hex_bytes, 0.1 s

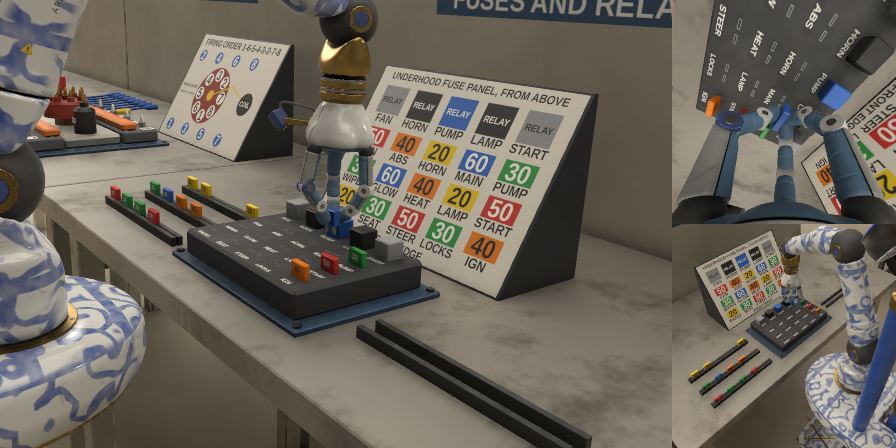R 6 280 955, -4 100 -3, 81 6 59, 4, tips 0 -13 145, 6 6 143, -6 6 144. Base. Camera 1258, 1 29 96, 100 -3 0

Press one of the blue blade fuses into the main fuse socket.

7F87FF829800800800FFF800800800800800800800800800800800800
